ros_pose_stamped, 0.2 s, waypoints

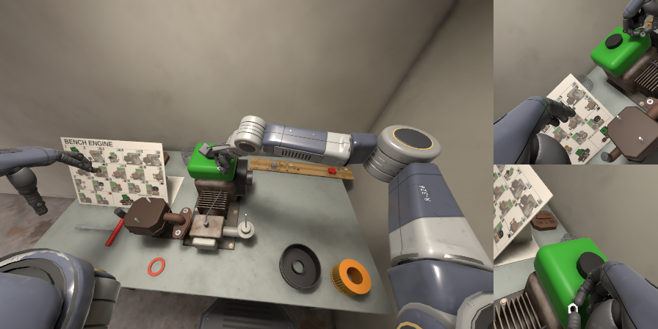R 486 130 238, -10 14 -98, 82 58 0, 2, tips 18 34 106, 18 58 108, 7 43 68, -10 41 61, -21 40 55. L 298 435 361, 0 0 -100, -99 17 0, 96, tips 15 12 123, 21 -106 124, 4 -106 125, -13 -107 122, -28 -104 102. Base. Head 5 47. Camera 112 8 674, 68 5 -73, 8 -100 0
right_pose: {position: {x: 0.4862, y: 0.1299, z: 0.2381}, orientation: {x: -0.459, y: -0.884, z: -0.040, w: 0.079}}
right_gripper: {position: 0.0017}
right_thumb: {thumb_x: 0.0179, thumb_y: 0.0340, thumb_z: 0.1060}
right_index: {index_x: 0.0183, index_y: 0.0578, index_z: 0.1079}
right_middle: {middle_x: 0.0068, middle_y: 0.0435, middle_z: 0.0677}
right_ring: {ring_x: -0.0096, ring_y: 0.0415, ring_z: 0.0606}
right_little: {little_x: -0.0214, little_y: 0.0403, little_z: 0.0549}
left_pose: {position: {x: 0.2975, y: 0.4349, z: 0.3613}, orientation: {x: 0.643, y: -0.766, z: -0.001, w: 0.002}}
left_gripper: {position: 0.0960}
left_thumb: {thumb_x: 0.0150, thumb_y: 0.0120, thumb_z: 0.1231}
left_index: {index_x: 0.0211, index_y: -0.1057, index_z: 0.1242}
left_middle: {middle_x: 0.0040, middle_y: -0.1062, middle_z: 0.1253}
left_ring: {ring_x: -0.0125, ring_y: -0.1069, ring_z: 0.1215}
left_little: {little_x: -0.0281, little_y: -0.1044, little_z: 0.1022}
base: {forward: 0.0000, left: 0.0000, turn_left: 0.000}
head: {pan: 0.081, tilt: 0.821}

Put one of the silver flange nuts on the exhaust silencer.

right_pose: {position: {x: 0.4247, y: 0.2064, z: 0.2243}, orientation: {x: -0.354, y: -0.931, z: -0.033, w: 0.083}}
right_gripper: {position: 0.0008}
right_thumb: {thumb_x: 0.0179, thumb_y: 0.0360, thumb_z: 0.1048}
right_index: {index_x: 0.0187, index_y: 0.0551, index_z: 0.1063}
right_middle: {middle_x: 0.0067, middle_y: 0.0435, middle_z: 0.0675}
right_little: {little_x: -0.0211, little_y: 0.0403, little_z: 0.0551}
left_pose: {position: {x: 0.2978, y: 0.4345, z: 0.3617}, orientation: {x: 0.643, y: -0.766, z: 0.001, w: 0.003}}
base: {forward: 0.0001, left: 0.0002, turn_left: 0.000}
